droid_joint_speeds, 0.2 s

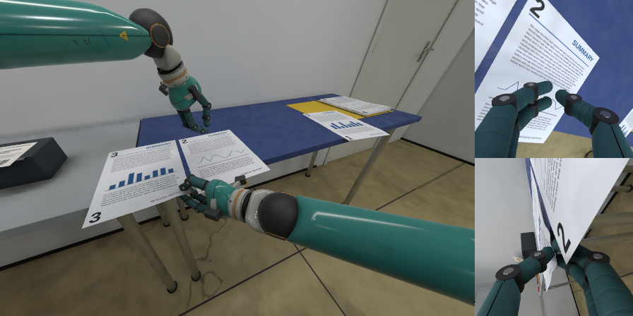R joints 41 22 -62 81 6 -3 -150, 467 125 751, 48 83 -27, -12 -24 -96, 0, tips 0 -8 147, 12 6 148, -12 6 148. L joints 71 36 -52 70 -118 66 11, 645 101 844, 36 -24 -90, 77 -48 43, 3, tips 0 11 145, 12 -10 147, -12 -10 147. Torso joints 470. Base. Head 0 35. Camera 196 0 1038, 82 0 -57, 0 -100 0

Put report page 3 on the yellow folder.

[-0.17, 0.16, 0.05, 0.43, -0.07, -0.21, 0.00, 1.00, 0.000, 0.007, -0.005, 0.000, -0.007, -0.002, 0.000, -0.006, -0.001, 0.00, 0.00, 0.00, 0.01, 0.00, 0.00, 0.01, 0.97, 0.000, 0.000, 0.000, 0.000, 0.000, 0.000, 0.000, 0.000, 0.000, 0.000, 0.000, 0.000, 0.00, 0.00, 0.00]
